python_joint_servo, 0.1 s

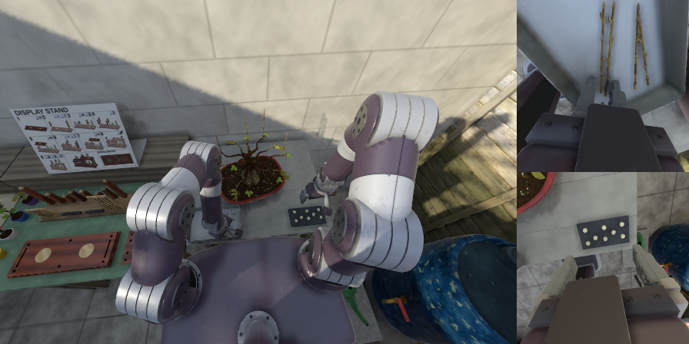R joints 21 2 45 122 -5 3 -15, 303 -283 209, 13 -5 -99, -1 -100 5, 94. L joints -21 49 45 108 0 -31 72, 290 100 23, 15 -6 -99, 77 -62 16, 26. Torso joints 806. Base. Camera 11 -11 890, 55 -8 -83, -15 -99 0
right.servo_j([0.366, 0.035, 0.787, 2.137, -0.091, 0.045, -0.265])
right.gripper.move(0.094)
left.servo_j([-0.367, 0.858, 0.778, 1.884, -0.004, -0.544, 1.262])
left.gripper.move(0.026)
torso.move(0.806)
base.move(0.000, 0.000, 0.000)

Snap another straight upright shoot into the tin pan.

left.servo_j([-0.364, 0.777, 0.771, 1.952, -0.001, -0.533, 1.257])
